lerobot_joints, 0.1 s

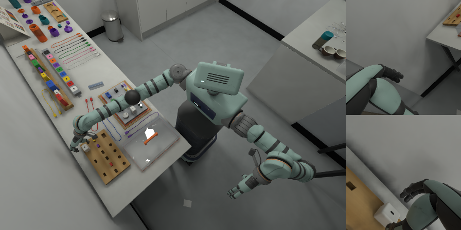R joints 81 33 -10 34 53 -77 24, 771 -324 84, 0 0 -100, 100 -4 0, 54, tips 13 6 104, 20 72 105, 6 73 105. L joints -13 93 73 128 140 -118 79, 352 371 306, 0 0 -100, -100 0 0, 81, tips 13 10 103, 18 -89 104, 3 -90 105. Torso joints 165. Base. Camera 596 173 1019, -34 -28 -90, -72 69 6
{"right_j1.pos": 81.3, "right_j2.pos": 33.3, "right_j3.pos": -10.0, "right_j4.pos": 33.5, "right_j5.pos": 53.5, "right_j6.pos": -77.3, "right_j7.pos": 23.5, "right_grip.pos": 67, "right_thumb_x.pos": 12.6, "right_thumb_y.pos": 6.2, "right_thumb_z.pos": 104.0, "right_index_x.pos": 19.9, "right_index_y.pos": 72.3, "right_index_z.pos": 105.1, "right_middle_x.pos": 5.7, "right_middle_y.pos": 72.9, "right_middle_z.pos": 104.8, "left_j1.pos": -12.6, "left_j2.pos": 92.7, "left_j3.pos": 73.0, "left_j4.pos": 127.8, "left_j5.pos": 139.6, "left_j6.pos": -117.6, "left_j7.pos": 78.7, "left_grip.pos": 100, "left_thumb_x.pos": 12.7, "left_thumb_y.pos": 10.4, "left_thumb_z.pos": 103.3, "left_index_x.pos": 17.8, "left_index_y.pos": -89.1, "left_index_z.pos": 104.3, "left_middle_x.pos": 3.4, "left_middle_y.pos": -89.6, "left_middle_z.pos": 105.2, "t1.pos": 165.5, "forward.pos": 0.0, "left.pos": 0.0, "turn_left.pos": 0.0}

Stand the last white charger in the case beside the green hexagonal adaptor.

{"right_j1.pos": 80.7, "right_j2.pos": 33.4, "right_j3.pos": -9.9, "right_j4.pos": 34.7, "right_j5.pos": 53.5, "right_j6.pos": -77.9, "right_j7.pos": 24.1, "right_grip.pos": 67, "right_thumb_x.pos": 12.6, "right_thumb_y.pos": 6.1, "right_thumb_z.pos": 104.0, "right_index_x.pos": 20.3, "right_index_y.pos": 72.4, "right_index_z.pos": 104.8, "right_middle_x.pos": 5.7, "right_middle_y.pos": 72.4, "right_middle_z.pos": 104.8, "left_j1.pos": -12.6, "left_j2.pos": 92.7, "left_j3.pos": 73.0, "left_j4.pos": 127.8, "left_j5.pos": 139.6, "left_j6.pos": -117.6, "left_j7.pos": 78.7, "left_grip.pos": 100, "left_thumb_x.pos": 12.7, "left_thumb_y.pos": 10.4, "left_thumb_z.pos": 103.3, "left_index_x.pos": 17.8, "left_index_y.pos": -89.1, "left_index_z.pos": 104.3, "left_middle_x.pos": 3.4, "left_middle_y.pos": -89.6, "left_middle_z.pos": 105.2, "t1.pos": 165.5, "forward.pos": 0.0, "left.pos": 0.0, "turn_left.pos": 0.0}
